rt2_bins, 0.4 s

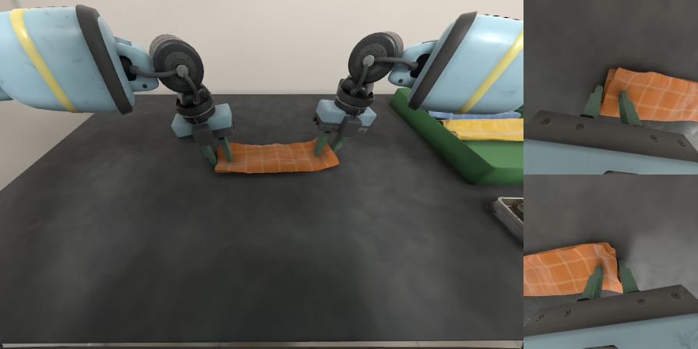R 590 -160 16, -2 15 -99, 10 -98 -15, 28. L 565 102 16, 2 -16 -99, 10 -98 16, 29. Base. Head 0 49. Camera 249 0 312, 66 0 -75, 0 -100 0

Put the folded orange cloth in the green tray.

0 128 128 128 128 128 128 202 128 129 128 129 128 128 207 128 128 128 128 128
